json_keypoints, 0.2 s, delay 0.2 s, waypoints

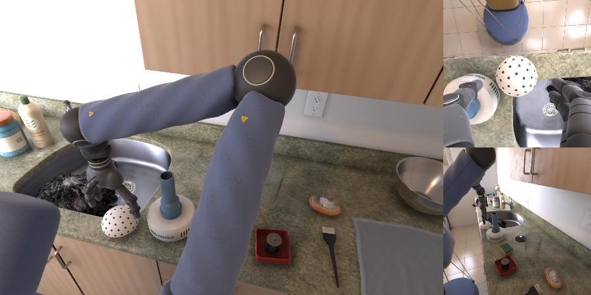R 471 112 1042, -1 -1 -100, 13 99 -1, 136, tips 0 -80 177, 15 79 178, -15 78 178. Camera -21 -344 1748, 77 17 -62, 24 -97 2
{"arm": {"points": [471.8, 112.4, 1162.2, 461.1, 34.2, 1042.7, 480.6, 189.2, 1041.6], "thumb": [0.0, -80.2, 176.6], "index": [15.2, 78.7, 177.9], "middle": [-15.2, 78.3, 178.5]}}

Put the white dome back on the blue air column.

{"arm": {"points": [472.4, 112.0, 1150.4, 461.5, 34.5, 1030.5, 481.0, 189.4, 1030.3], "thumb": [0.0, -79.6, 176.6], "index": [15.2, 78.9, 178.2], "middle": [-15.2, 78.6, 178.4]}}
